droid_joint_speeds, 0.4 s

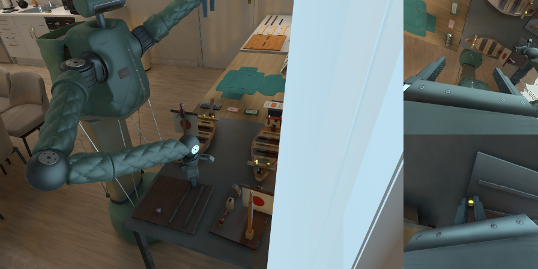R joints 81 61 -105 122 -107 73 -147, 602 -286 23, 0 0 -100, 52 -85 0, 14. L joints 129 52 -88 120 -52 105 -98, 523 196 623, 0 0 -100, 14 -99 0, 110. Torso joints 703. Camera 1043 -1044 907, -36 73 -58, 92 39 -8

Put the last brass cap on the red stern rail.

[0.03, 0.01, 0.02, 0.02, 0.03, 0.03, 0.00, 1.00, 0.00, 0.00, 0.00, 0.00, 0.00, 0.00, 0.00, 0.00, 0.000]
